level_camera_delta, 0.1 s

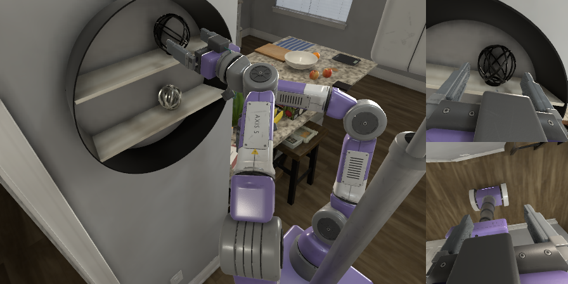R 124 631 690, 0 100 0, 72 0 69, 94. L -60 241 628, -68 -14 72, 72 0 69, 94. Camera 2006, -1 67 74, 100 1 0

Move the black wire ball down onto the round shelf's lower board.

R500500500 L490500511
